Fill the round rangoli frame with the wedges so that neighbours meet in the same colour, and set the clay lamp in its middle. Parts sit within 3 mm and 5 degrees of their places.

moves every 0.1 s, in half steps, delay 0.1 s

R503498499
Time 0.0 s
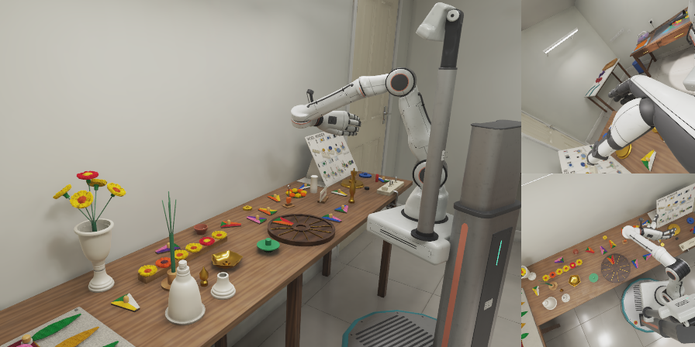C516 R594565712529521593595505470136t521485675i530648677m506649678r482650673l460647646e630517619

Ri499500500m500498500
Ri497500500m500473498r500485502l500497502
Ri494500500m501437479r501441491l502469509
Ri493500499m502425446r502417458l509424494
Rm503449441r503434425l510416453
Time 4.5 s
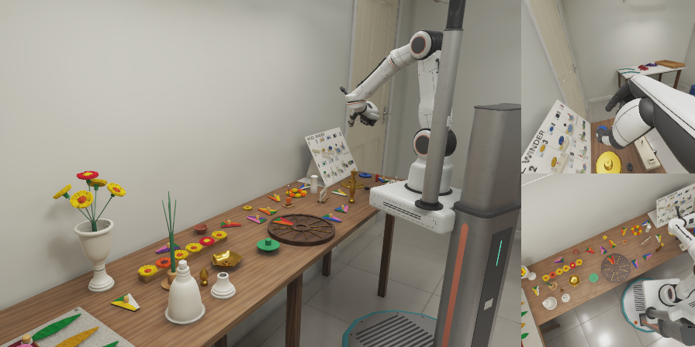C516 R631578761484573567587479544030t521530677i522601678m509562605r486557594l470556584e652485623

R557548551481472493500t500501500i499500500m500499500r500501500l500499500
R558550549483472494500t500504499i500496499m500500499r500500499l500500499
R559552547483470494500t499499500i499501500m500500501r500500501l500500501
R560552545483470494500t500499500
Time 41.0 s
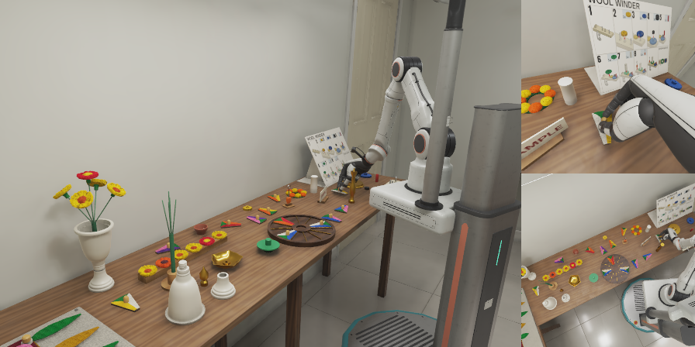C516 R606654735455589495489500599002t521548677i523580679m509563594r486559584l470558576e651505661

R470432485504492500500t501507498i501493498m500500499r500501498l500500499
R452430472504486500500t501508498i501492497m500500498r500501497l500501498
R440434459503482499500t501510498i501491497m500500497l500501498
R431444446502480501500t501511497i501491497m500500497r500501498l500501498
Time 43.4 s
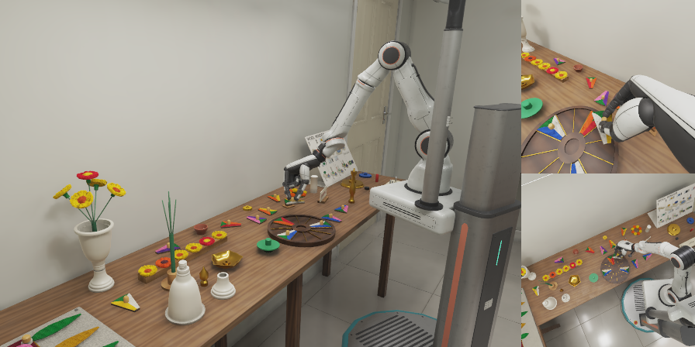C516 R531638636484589458407501537002t521549676i523579678m509564589r485561579l468559572e620496627

R452524412499474502500
R457530421499476502500
R465532431499480502500
R476536450499486502500
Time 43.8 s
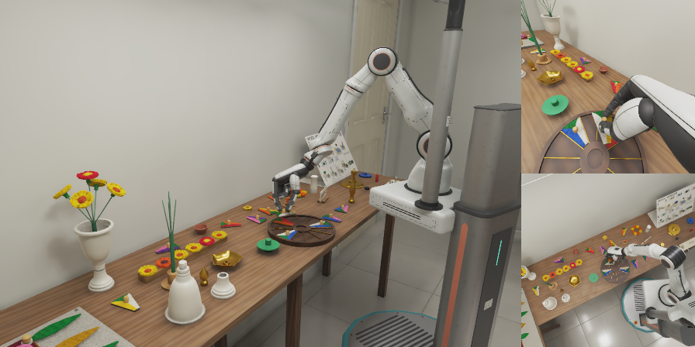C516 R521644617493589456402501518002t521549676i523579678m509564589r485561579l468559572e610502624

R486534466499490502500
R495520484
Rt502511497i501490497
Rt502509497i501491497
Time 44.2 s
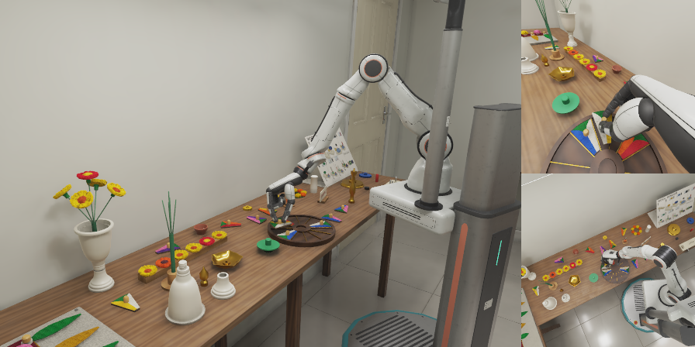C516 R518649611495589455401501512002t521549676i523579678m509564589r485561579l468559572e605506623

Rt502506499i501495499
Rt502505499i501496499m500499502r500500501l501499501
Rt501505499m500499503r500499502l501499502
R502498501i500495498m500499503r500499503
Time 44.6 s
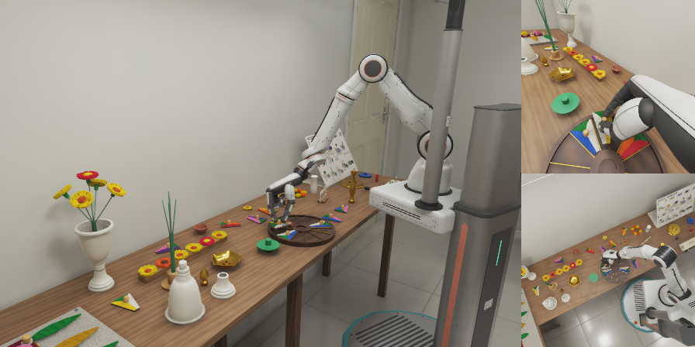C516 R518649611495589455401500512002t522548677i523580679m510564590r485561580l469559573e605506623

Rm500499502l501499502
R502498501
hold
R502498501
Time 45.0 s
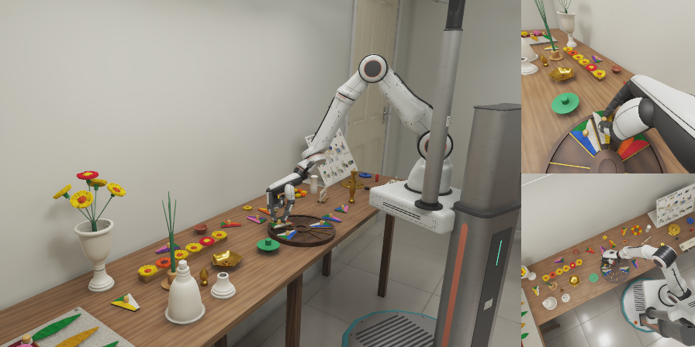C516 R518649611495589455401500512002t522548677i523580678m510562593r486560583l469558575e605506623

hold
R504498500500496500500
R507498499501492498500
R507504499503492499500
R507514499502494501500
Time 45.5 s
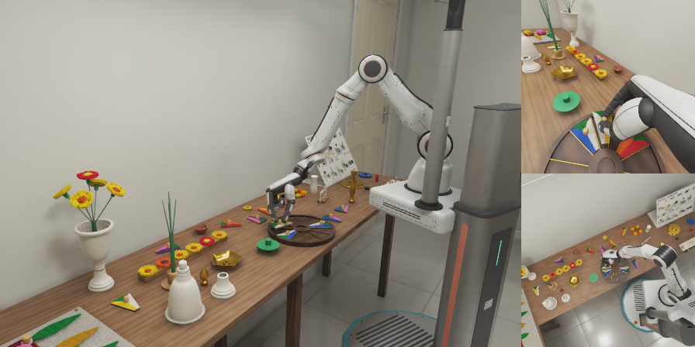C516 R519650611497590456400501508002t522548677i523580678m510562593r486560583l469558575e604506624

R505522498
R503524499
R503522499
R502516501500500500500
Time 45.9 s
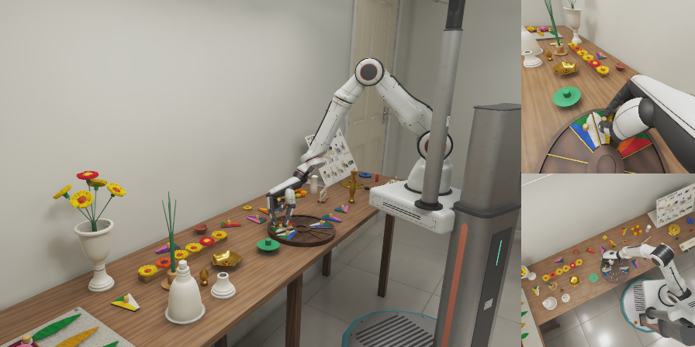C516 R520655611498590456400501506002t522548677i523580678m510562593r486560583l469558575e601510625

R502510501
Rt499505499m499500501
Rt499506498
Rt499507498i501493498m500501500
Rt499508498i501492498m500501498r500501498l500501499
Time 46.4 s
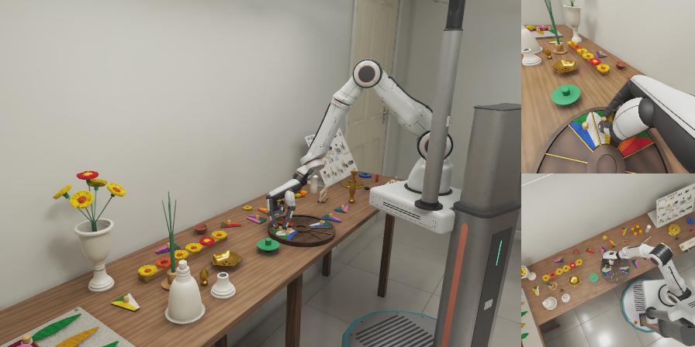C516 R519656611498590456400501506002t522548677i523580678m509563592r486560582l469558575e600511625

Rt500504499i501496499m500500499r500500499
R503498499t501500500i500501500m500499501r500500501l500500501
R503496499t500499500r500500501l500499501
R503494499t500499500i500502500
R503490499i500500499
R503486499t500499500i500501500l501500500
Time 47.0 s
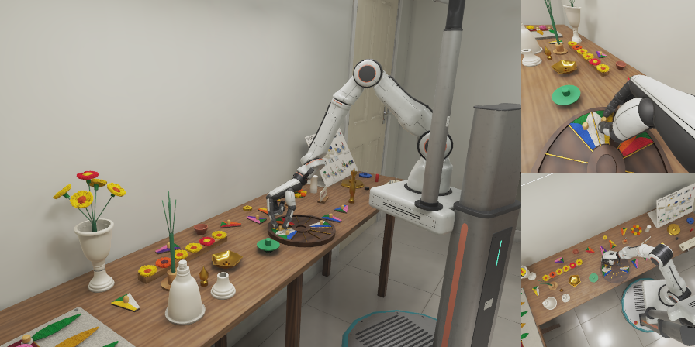C516 R520656611498590456400501507004t523546677i523581678m509562594r486560583l468558575e601510625

R502478501t500495500i499506500
R502470501t499490500i498514500m500500503r500498504l501500502
R502466501t499486500i498517500m500501506r500497505
R503462499t499491500i499512500m500501506r500499503l501497505
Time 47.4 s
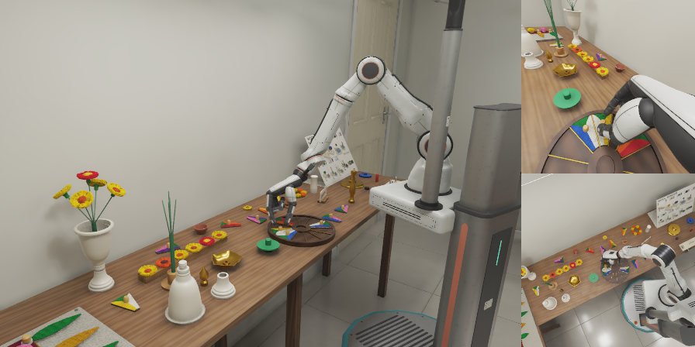C516 R519650611498590456400500507021t522536677i521595678m509563597r486558586l469558577e605506624

R498462513502496501500m499501505r500500503l501497505
R491462536502490505500r500500503l501498504
R486468560504482506500m500500503r500500503l501500503
R482478582505476507500r500500503
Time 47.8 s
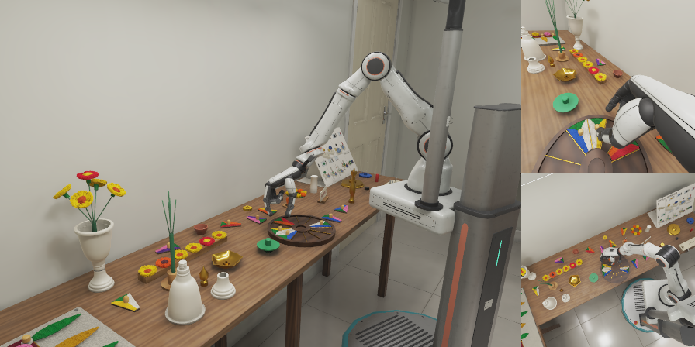C516 R518642618498591458400498499028t521532677i521600678m509563602r486557590l470555583e608504627

R480488590508474506500t500501500m500500502r500500503l500501502
R481494593509474504500m500499502
R482498591510474503500
R483502594510474503500m500499502
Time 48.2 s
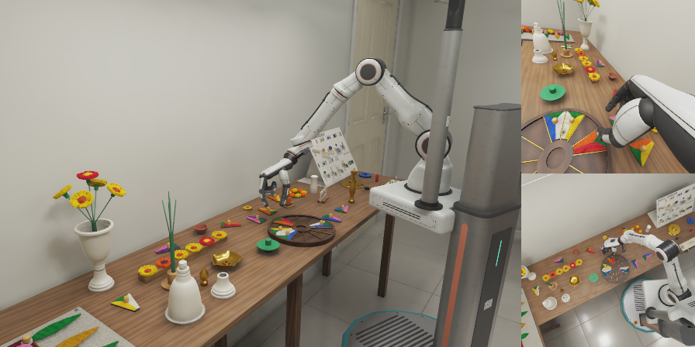C516 R514641639503593464402495479027t521533677i521600678m509562605r486557593l470555585e605511637

R484504590510474503500
R484506590511474501500
R487510585511476501500
R490516578511478501500
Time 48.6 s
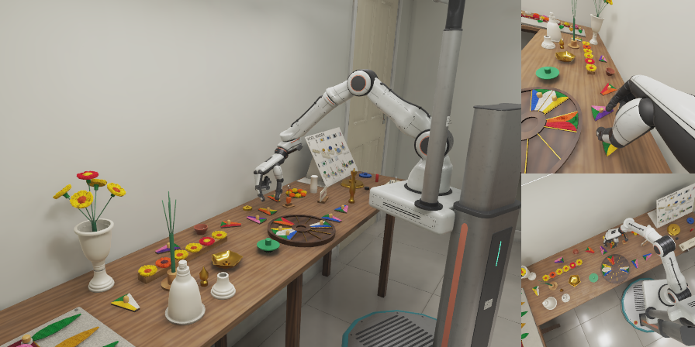C516 R510643660509596473409497459026t521533677i521600678m509561606r486557593l470555585e600523647

R493520559509482500500
R495524542507486499500
R500530522504492500500
R505538503
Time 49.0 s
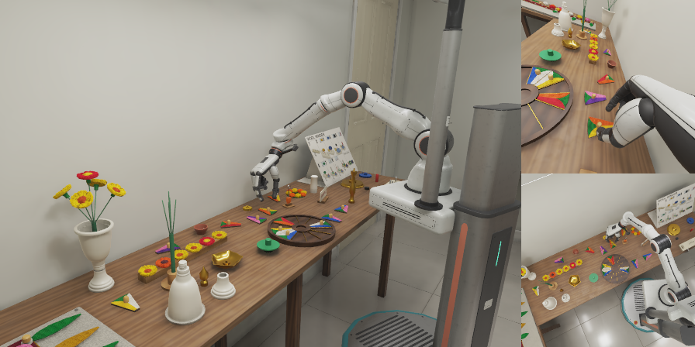C516 R509649670513597478414500449026t521533677i521600678m509561606r486557593l470555585e597534652

R508530493502500501500
R505514494
hold
hold
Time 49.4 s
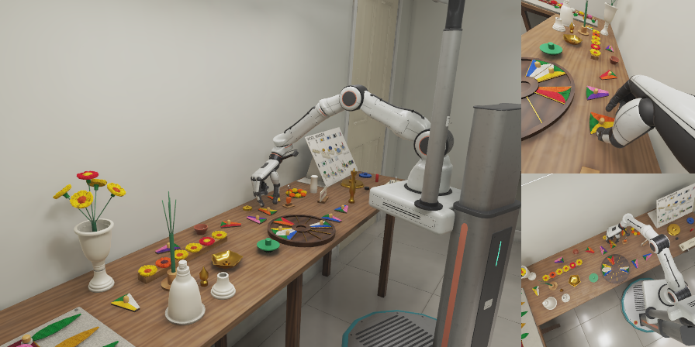C516 R510654670513597479414500449026t521533677i521600678m509561606r486557593l470555585e596535653

hold
hold
hold
R501496498
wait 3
R504506497t500506500i500495500
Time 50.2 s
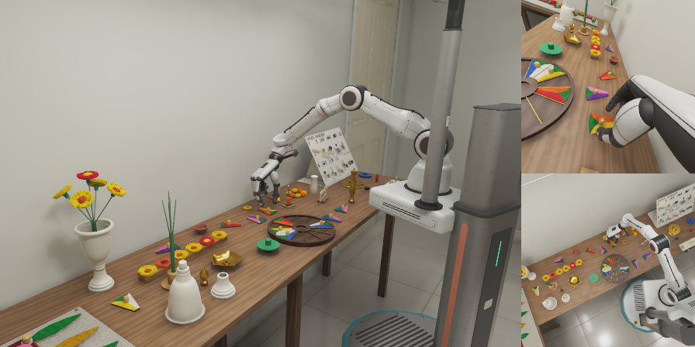C516 R510653669513597479414500449026t521533677i521600678m509561606r486557593l470555585e596535652

R503514495
R503516495t500505500i500495500
R502512496t500505500i500495500
R504510497t500505500i500495500
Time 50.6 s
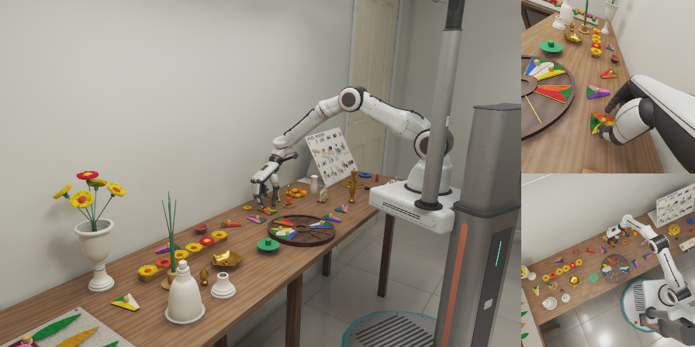C516 R510657669513597479414500449017t521540677i522595678m509561606r486557593l470555585e595537653

R503508499t500505500i500495500
R503506499t500504500i500495500
R503504499t500505500i500495500
R503504499t500505500i500495500
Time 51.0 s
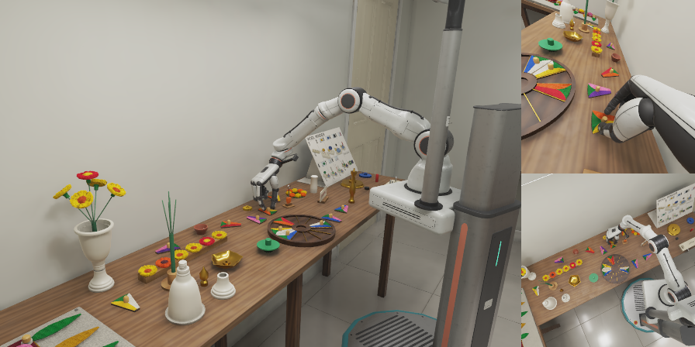C516 R510659669513597479414500449007t522546677i522588678m509561606r486557593l470555585e595538653

R503504499t500505500i501495500
Rt500505500i501494500
Rt499506500i500494500
Rt499506499i499500499
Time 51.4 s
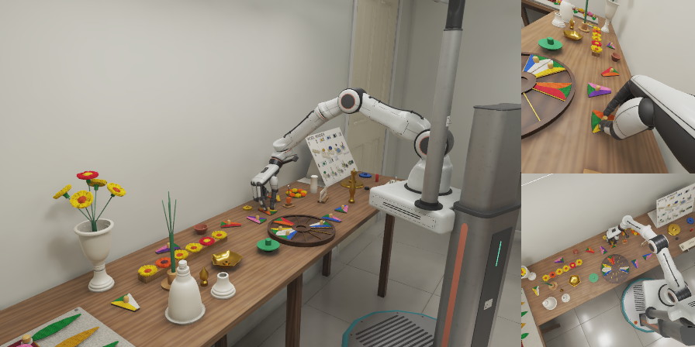C516 R510659669513597479414500449001t522550678i522583679m509562606r486557593l470555585e595538653

Rt499504498i500495498m500500499
Rt500508497i502491497m500500496r500500497l501500497
Rt500511496i502486496m500499495r500500496l501501496
Rt500512496m500500495r500500496
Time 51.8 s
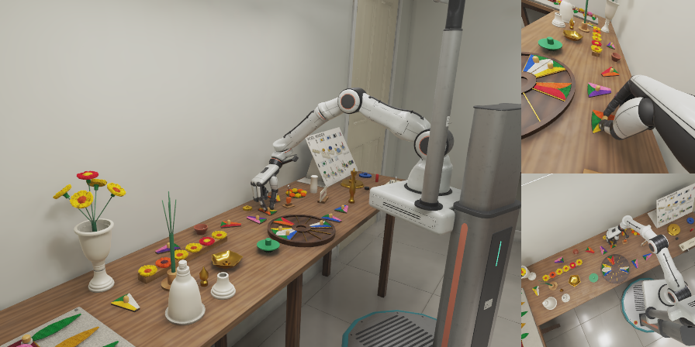C516 R510659669513597479414500449000t522551677i523583678m509562602r486557591l470556582e595538653

Rm500500495r500500496l501501496
Rm500500495r500500496
Rm500500496r500501496l501501497
R503500499m500500496r500501496l500501497
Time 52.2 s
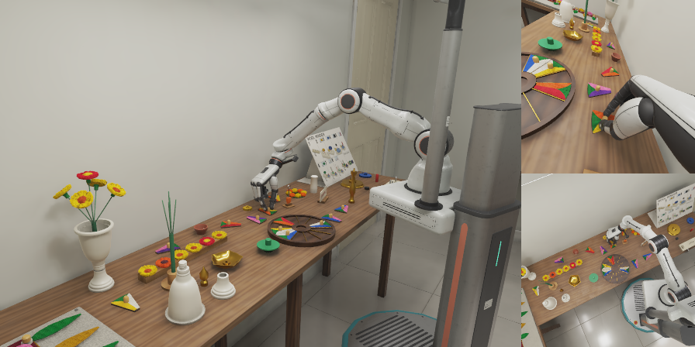C516 R510659669513597479414500449000t522551676i522582678m509562596r486558586l470557578e595538653

R503492499m500500496r500501496l500501497
R503480499m500500496r500501496l500501497
R503464499t501508498i501492498m500501496l500501497
R501450498t501505499i501495499r499502498
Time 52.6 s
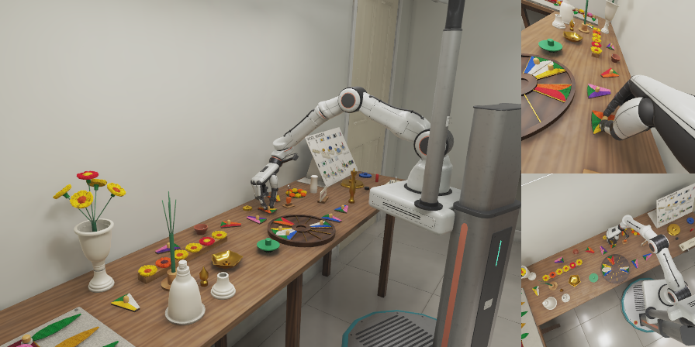C516 R510655669512597479414500449000t521551676i522582678m509563591r486559581l469559573e596536652

R497440496500510500500m500501500r499501500l500500501
R493436492500522500500m500500502r499501502
R493446488500530500500t501507498i501494498r500500502l501499502
R492462485500534500500t501508498i501493498
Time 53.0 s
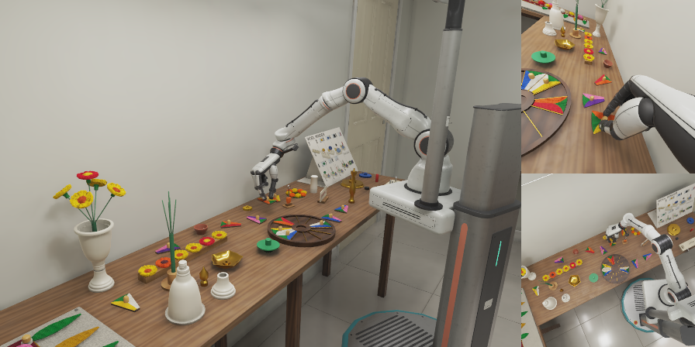C516 R508643667509597477407500462001t521551677i523583679m509563592r486560582l469558575e600525648

R492476485500536500500t501509497i501491497m500500499r500501499l501500499
R492484485500538500500t501510497i501490497m500501498r500501498l500501498
R493488483500538500500t501511497i501489497r500501497
R495494479503536499500t502512496i502488496m500500498
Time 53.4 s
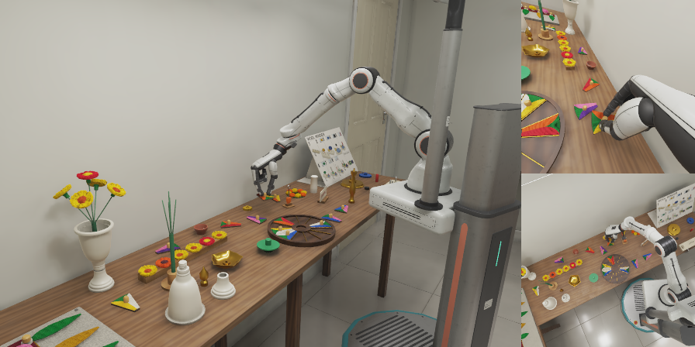C516 R505640663503597475400500490001t521551677i522582678m510564590r486561581l469559573e604516642

R496496480503536499500
R496498480501536498500l500500499
R498498481501536498500
R499498479503536499500
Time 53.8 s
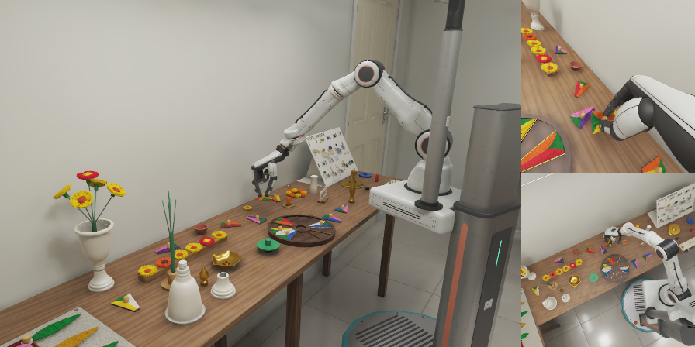C516 R503639659497597475402502519000t522551676i523582678m510563589r486561580l468559572e606510635

R499500479503538499500
R500500478503538499500
R502500479503536499500
R503500477501536498500
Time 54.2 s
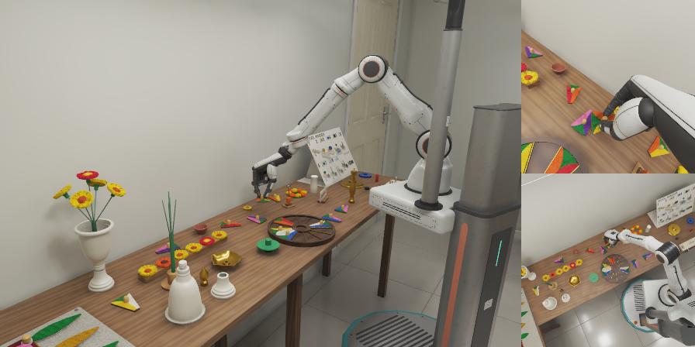C516 R503640655490597477411502546000t522551676i523582678m510563589r486561579l468559572e607506628

R503500475501536498500
R506500474503536499500
R510500476503536499500
R511500474503538499500
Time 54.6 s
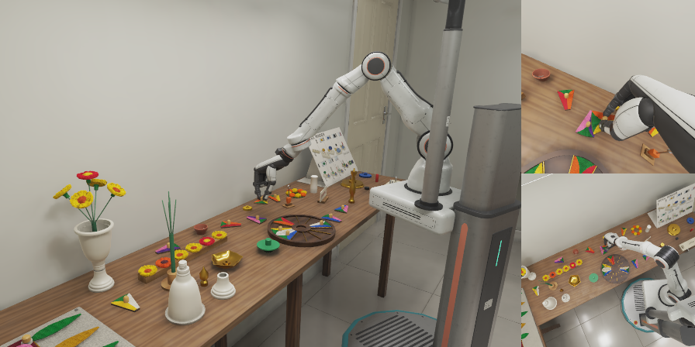C516 R503640650484597481428502569000t522551676i523582678m510563589r486561579l468559572e607503621

R511502474504536497500
R513502473501536498500
R513498473501536498500
R513498473503536499500
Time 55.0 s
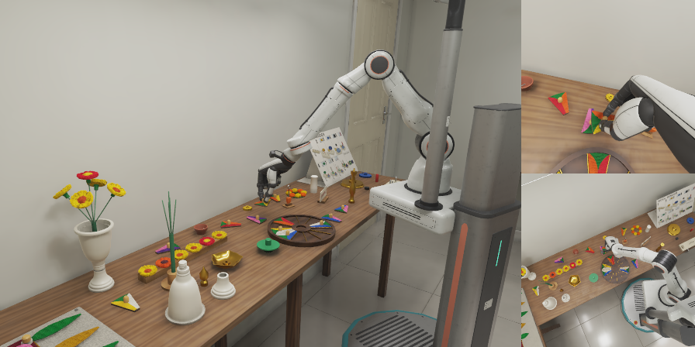C516 R505640645480597487451502587000t522551676i523582678m510563589r486561579l468559572e607502614

R513498473502536501500
R515498474502536501500
R516496472503536499500
R517498470501536498500
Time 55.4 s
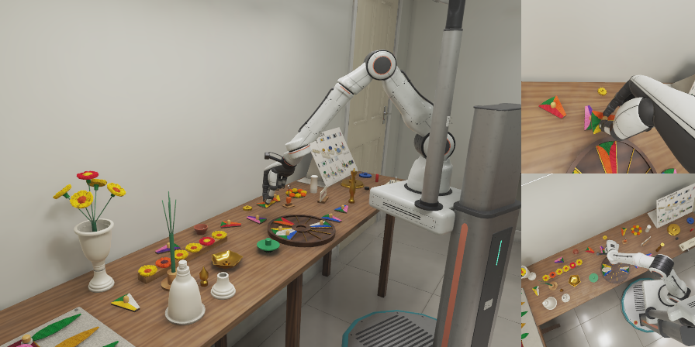C516 R508640639477597494478501597000t522551676i523582678m510563589r486561579l468559572e605503607

R517498470500536500500
R516498472500536500500
R516498472500538500500
R519500471500536500500
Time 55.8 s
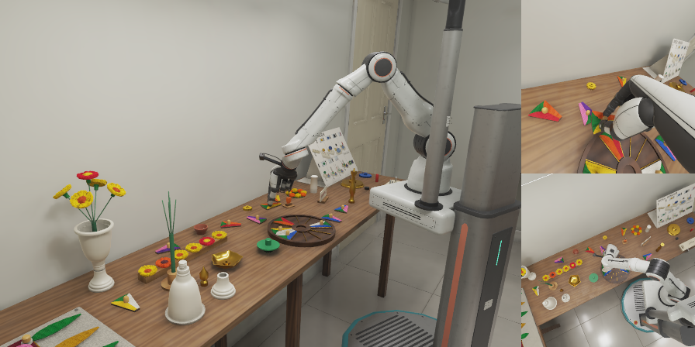C516 R511640633475597501507501600000t522551676i523582678m510563589r486561579l468559572e603505602

R519502471500536500500
R519504471501536498500
R519508471501536498500
R519514471500536500500
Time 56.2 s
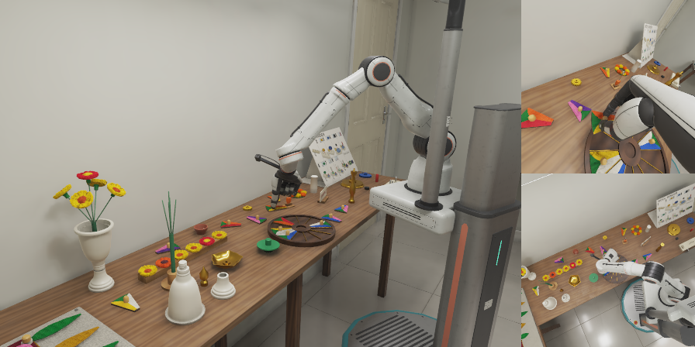C516 R516641627477597508534500594000t522551676i523582678m510563589r486561579l468559572e599509597

R517518475500534500500
R513524478498530499500
R512530484498524499500
R510530489498516499500
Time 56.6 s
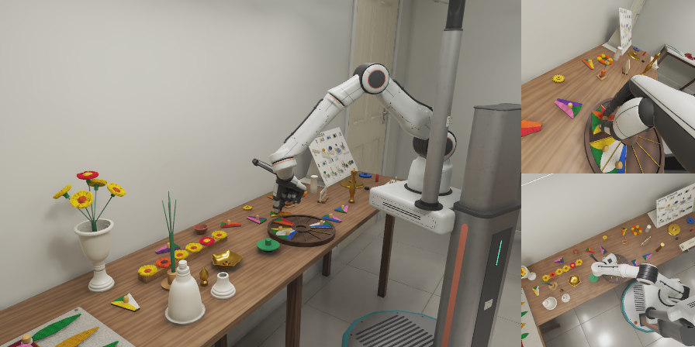C516 R519646623479597514555500583000t522551676i523582678m510563589r486561579l468559572e593515594

R505518494498508499500t503512497i501489497
Rt503510497i501491497m500501500
Rt502509498i501492498
Rt502506499i501495499l501500501
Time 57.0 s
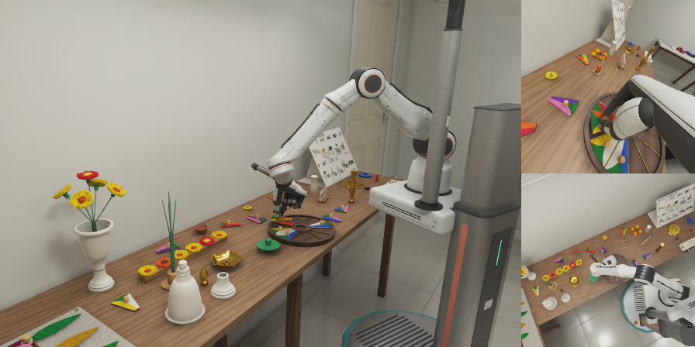C516 R520649622480597514558500581001t522551677i522582678m510564589r486561579l468559572e592517593

Rt501506499m499499502r500500502l501500502
Ri501494498m499499503l501499502
R502500501m500499503r500499502l501499502
hold
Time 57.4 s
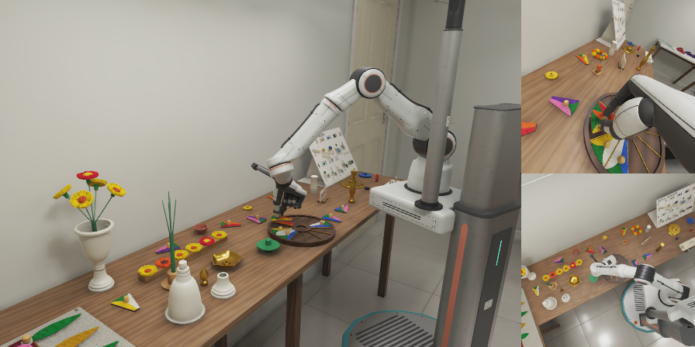C516 R520649622480597513558501581001t523551677i523583679m509563592r486560582l469558574e592517593

hold
R502498501
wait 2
R500502496502498501500
R501506489501496503500
R503514490
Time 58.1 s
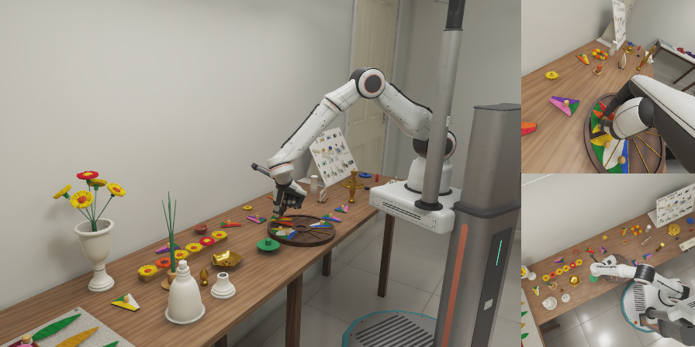C516 R519649621480597514557500582001t523551677i523583679m509563592r486560582l469558575e592517593

R502520496
R502524501
R502522501
R502518501
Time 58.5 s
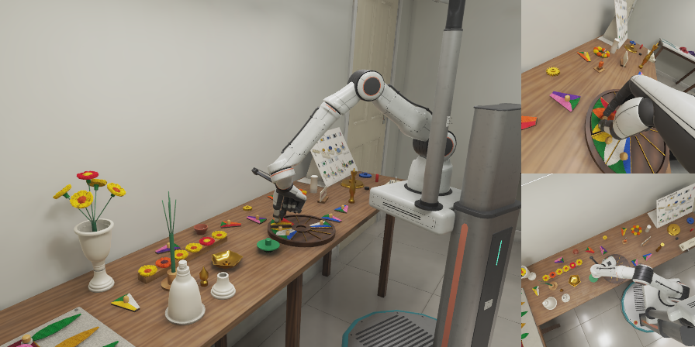C516 R520654620479597514557501582001t523551677i523583679m509563592r486560582l469558575e590520592

R502514501
R502506501
hold
Rt500507498i501493498m500500501
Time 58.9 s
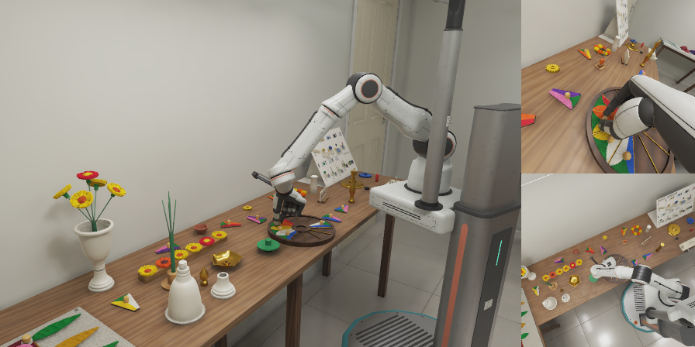C516 R519657620479597513557501582001t523551677i523583678m510563592r486560582l469558575e589521592

Rt500508497i501492497m500500499
Rt500507498i501493498r500500499l500501499
R502498501t500502500i500498500m500500499l500501500
R503496499t500498500i500502500m500500501r500500501l500500501
R503494499t500498500i500502500m500500501r500500501l500499501
R502494501t500501500i500499500
R502488501t500501500i500499500
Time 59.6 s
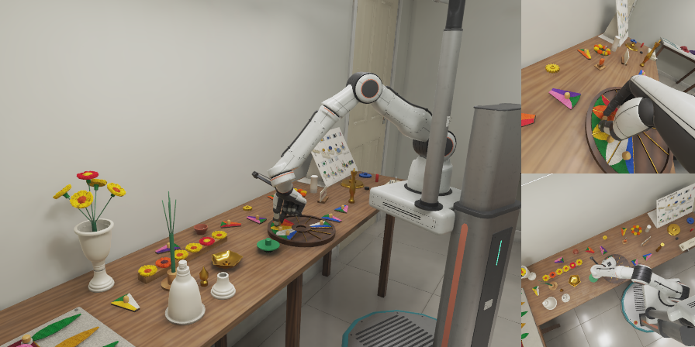C516 R519656620479597513557501582003t522549677i523584679m510563593r486560583l469558575e589521592

R502482501t500497500i499503500
R502474501t500490499i499509499m500499504r500499503l501500502
R502470501t500486499i499514499m500498506r499501505l500500504
R502464501t499487500i499513500m499498506r499500505l500501504
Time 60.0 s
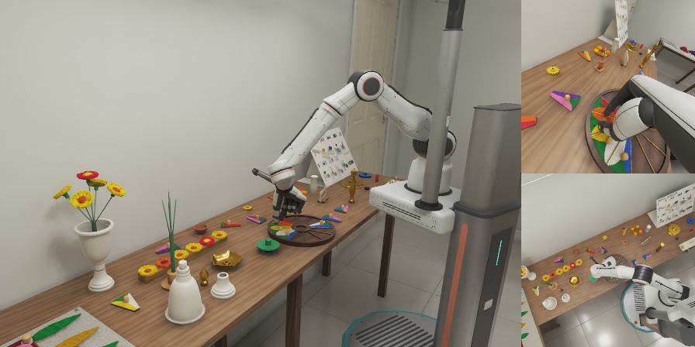C516 R520652620479597513557501582012t522543677i522590678m510562595r486559585l469558576e591518592

R499462502500498500500m499498505r500500504l500500502
R496462512495492502500m500500503r500500503l501500502
R489462522487482503500m500500503r500500503l501500502
R487468531483476503500m500501503r500499502l500500502
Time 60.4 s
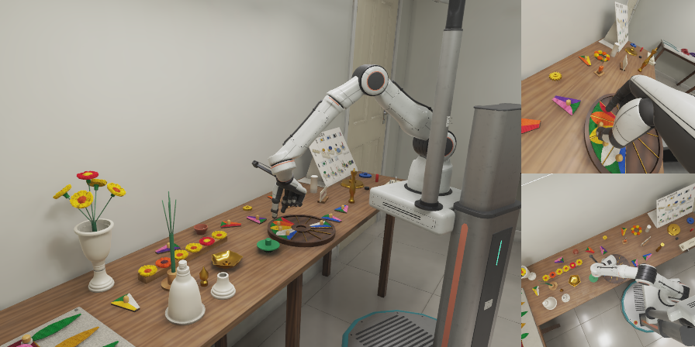C516 R518644622477597510553504585026t521533677i521601678m509560601r486560590l469558580e597511595

R487474536480474504500r500499502l500499502
R487480536479472505500m500501502
R487486536481472506500m500501502r500499502l501499501
R489490537483472507500l501499501
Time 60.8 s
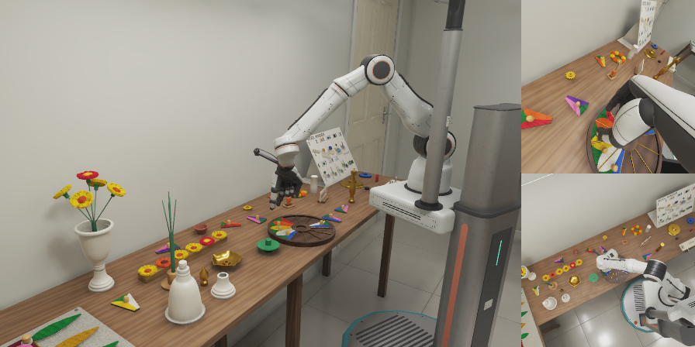C516 R515639628475596490533518593027t521532677i521601678m509561604r486559592l469557583e603504604

R492492534482470509500r500499501l501499501
R492492534483470512500l501499501
R495494533485472513500
R495498533487472513500
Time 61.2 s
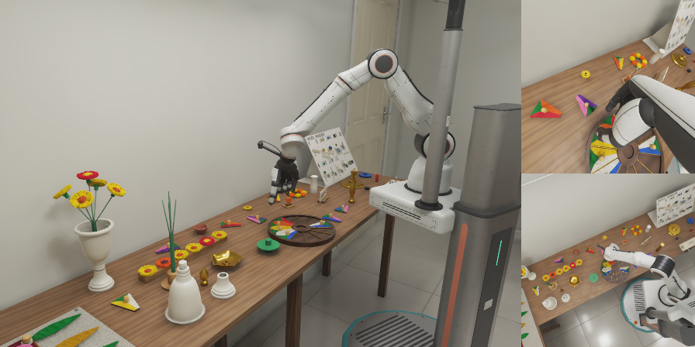C516 R512637635472592472510531594027t521532677i521601678m509561605r486557594l470556584e609500611

R496500531488472514500
R497504530489472517500
R497506528493472519500
R499508524499474520500
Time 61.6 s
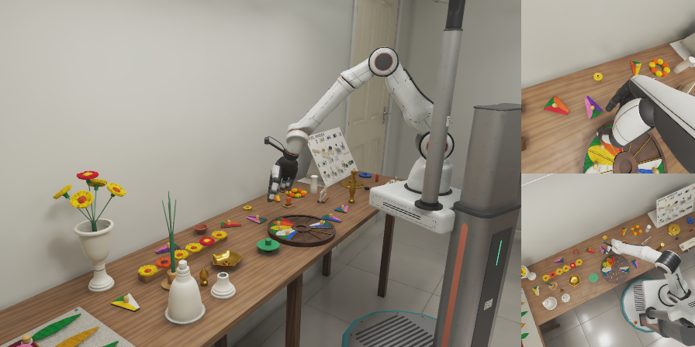C516 R510638641470586459485539591027t521532677i521601678m509561605r486557594l470555584e611500618

R501510521503478521500
R502514514506482519500
R501514512509486518500
R500510504509490513500
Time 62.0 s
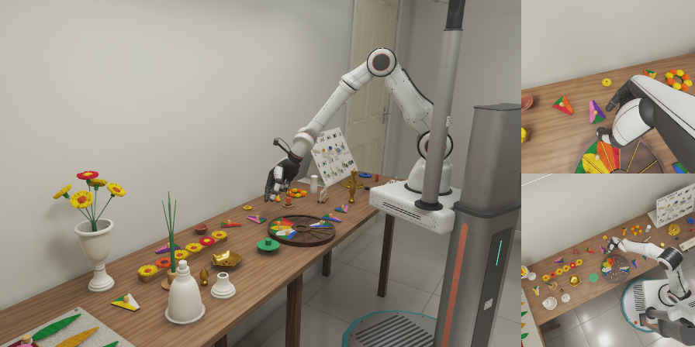C516 R510640645466583457465532588027t521532677i521601678m509561605r486557594l470555584e611501622

R500508504509494509500
R500508504510498507500
R499508502513498506500
R496512498519498507500
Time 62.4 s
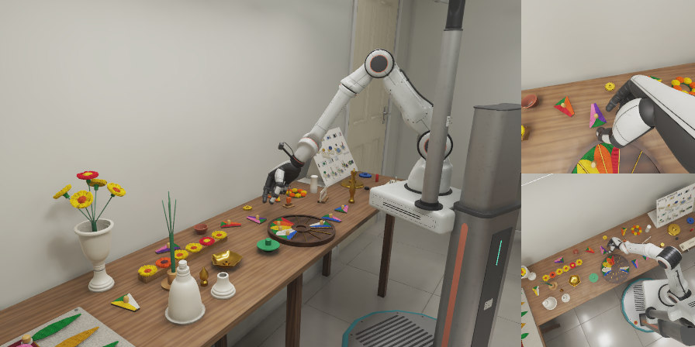C516 R509642646462583461459523588027t521532677i521601678m509561605r486557594l470555584e609502622

R495516497521498506500
R494518495522500504500
R493518492521502503500
R494518490517502502500
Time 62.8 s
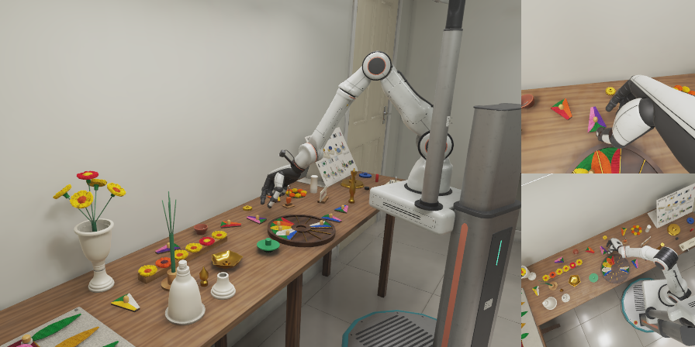C516 R507646647459587474457507590027t521532677i521601678m509561605r486557594l470555584e605505619

R491520491512502499500
R488530492
R486532493502500501500
R494518495
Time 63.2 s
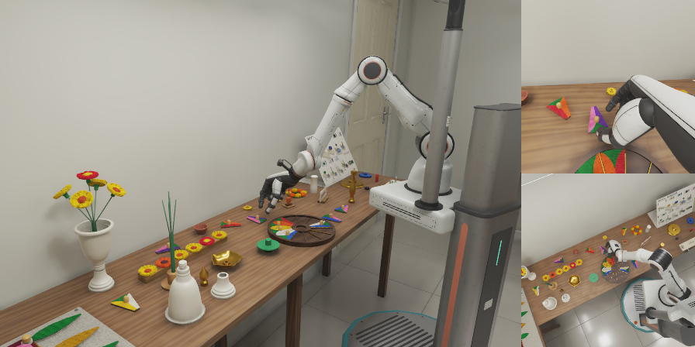C516 R504653645459589481458501591027t521532677i521601678m509561605r486557594l470555584e599510617

R499502497
hold
hold
R496502500t500505500i500494500
